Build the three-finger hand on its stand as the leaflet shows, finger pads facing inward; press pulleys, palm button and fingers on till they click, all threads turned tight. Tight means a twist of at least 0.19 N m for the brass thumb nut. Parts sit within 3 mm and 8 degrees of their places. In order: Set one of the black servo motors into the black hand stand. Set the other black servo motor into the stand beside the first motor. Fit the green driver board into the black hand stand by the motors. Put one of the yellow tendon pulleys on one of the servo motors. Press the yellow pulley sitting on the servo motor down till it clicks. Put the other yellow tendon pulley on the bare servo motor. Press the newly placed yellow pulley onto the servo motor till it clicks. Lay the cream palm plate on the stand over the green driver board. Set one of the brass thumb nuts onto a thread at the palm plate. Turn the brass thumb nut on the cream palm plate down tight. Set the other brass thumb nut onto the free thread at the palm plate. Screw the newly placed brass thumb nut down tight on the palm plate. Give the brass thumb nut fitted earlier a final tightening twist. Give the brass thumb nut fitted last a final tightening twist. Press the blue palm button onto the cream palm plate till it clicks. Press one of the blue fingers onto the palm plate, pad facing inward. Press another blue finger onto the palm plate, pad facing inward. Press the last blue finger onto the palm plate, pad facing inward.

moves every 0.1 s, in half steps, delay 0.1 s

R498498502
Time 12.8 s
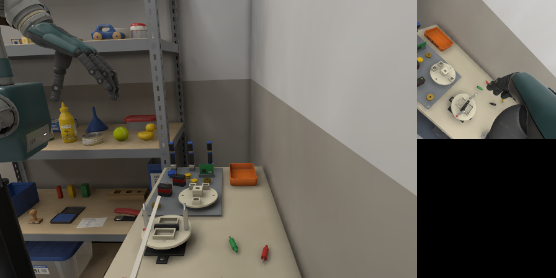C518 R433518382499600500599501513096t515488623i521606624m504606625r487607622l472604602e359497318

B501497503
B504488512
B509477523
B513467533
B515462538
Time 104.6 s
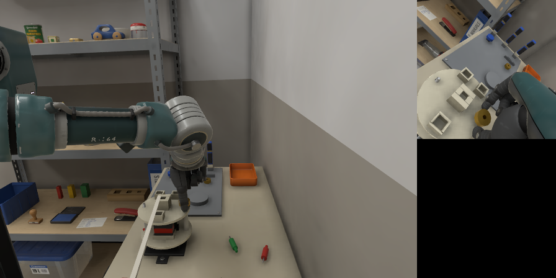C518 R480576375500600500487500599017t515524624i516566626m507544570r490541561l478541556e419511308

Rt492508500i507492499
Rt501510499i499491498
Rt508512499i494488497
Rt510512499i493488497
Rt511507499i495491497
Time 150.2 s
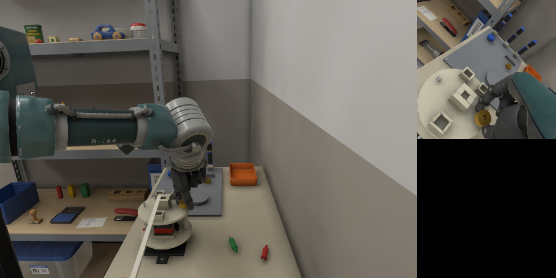C518 R480577375500600500487500599003t502533623i525557625m507544570r490541561l478541556e420512308

Rt516510497i494491496
R502500500500502498500t516511497
hold
Rt513498501i497504501
Rt512496501i497507501
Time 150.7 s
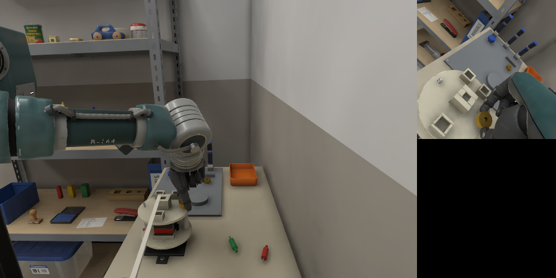C518 R479577375499600500486500599009t504528623i518559625m507544570r490541561l478541556e420512308

R504498499t511496501
Rt497498500i503503500
Rt489501500i510499500
Rt485506500i514495500
Rt487508500i512494500
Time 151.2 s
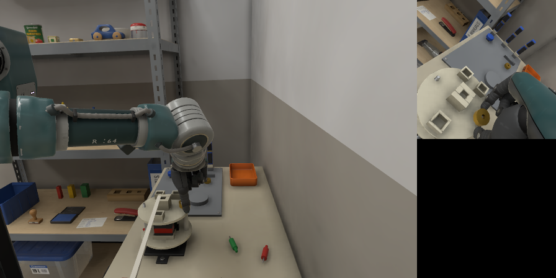C518 R480577375500600500487500599016t513524624i518565626m507544570r490541561l478541556e420512308

Rt496509500i505493499
Rt505511499i497490498
Rt510512498i493487496
Rt511507499i494490497
Ri494491497
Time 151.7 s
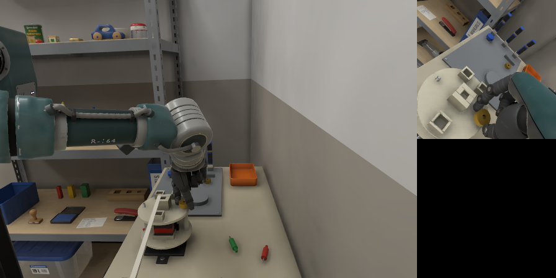C518 R480577375500600500488500599001t502534624i529556625m507544570r490541561l478541556e419511308

Rt511507499
Rt511507498i493491496
Rt513508498i493491496
Rt514508497i493491495
Rt515509497i494491496
Rt515510497i495490496
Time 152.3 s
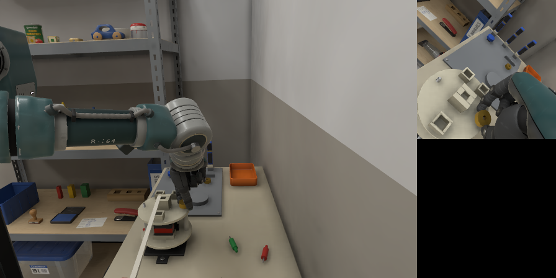C518 R480577375500600500487500599004t503532623i523558626m507544570r490541561l478541556e419512308

R500498500
Rt512498501i496502500
Rt513496501i497505500
Rt512495501i498506500
Rt501497500i502503500
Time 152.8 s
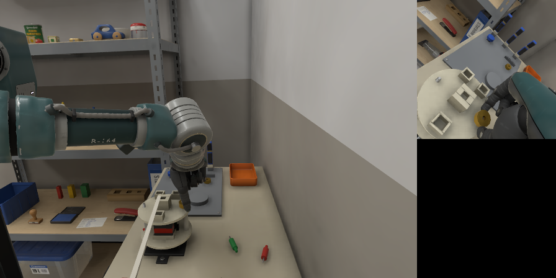C518 R480577375500600500487500599013t513526624i515563626m507544570r490541561l478541556e420512308

Rt491500500i508501500
Rt485504500i513497500
Rt485507500i513493500
Rt492508500i507492500
Rt502510500i500491499
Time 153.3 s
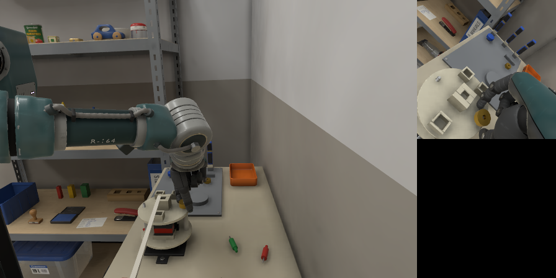C518 R480577375500600500488500599011t502527624i528562626m507544570r490541561l478541556e419511308

Rt509512499i494488497
Rt510512498i493488496
Rt511507499i494491497
hold
Rt512507498i494492496
Rt512508498i493492496
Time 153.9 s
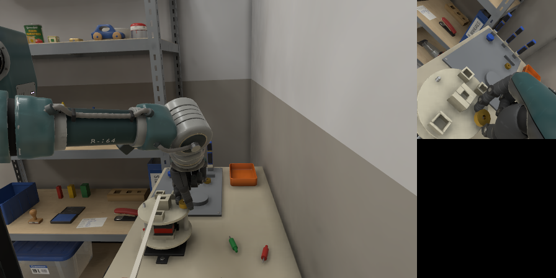C518 R480577375500600500488500599002t503533624i528556626m507544570r490541561l478541556e419511308

Rt513508497
Rt515509497i494491496
Ri494490496
Rt515511497
Rt515512497
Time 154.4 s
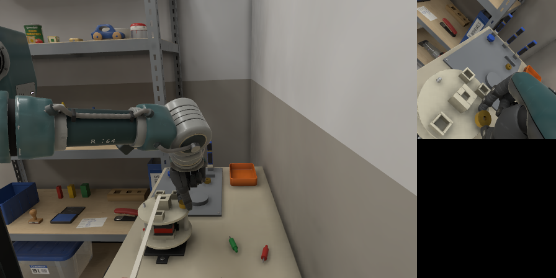C518 R479577375500600500487500599007t504530623i520560625m507544570r490541561l478541556e419512308

Rt512508499i499493498
Rt511500500i500500499
Rt509494500i499506500
Ri499506500
Rt503497500
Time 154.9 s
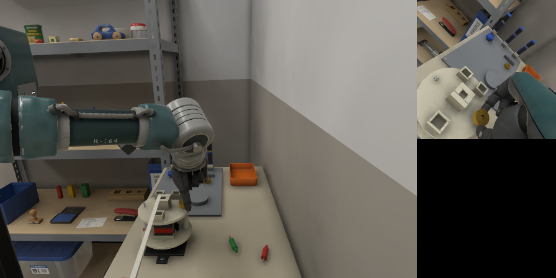C518 R480577375500600500487500599013t513526624i516563625m507544570r490541561l478541556e419511308

Ri500501500
Rt499499500i501500500
Rt500501500i500501500
Rt500501500m500500502r500499502l500500501
Rt499502501i500502500m499500502r500498504l500500502
